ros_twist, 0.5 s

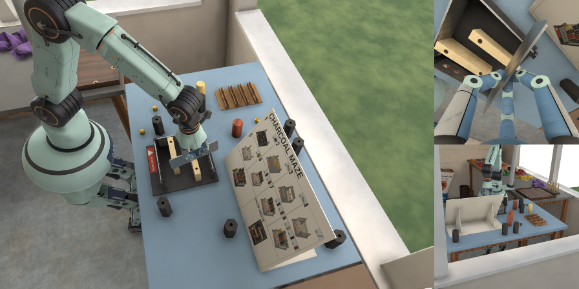R 374 -238 143, 4 1 -100, 20 -98 0, 0, tips 0 -9 147, 7 5 145, -5 5 146. Base. Camera 321 -721 932, 14 53 -84, 97 -24 1

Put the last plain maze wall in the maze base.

twist: {linear: {x: -0.059, y: -0.082, z: -0.022}, angular: {x: 0.01, y: -0.01, z: -0.33}}
gripper: {position: 0.000}
thumb: {thumb_x: 0.000, thumb_y: 0.000, thumb_z: 0.000}
index: {index_x: 0.000, index_y: 0.000, index_z: 0.000}
middle: {middle_x: 0.000, middle_y: 0.000, middle_z: 0.000}
cmd_vel: {linear: {x: 0.000, y: 0.000}, angular: {z: 0.000}}
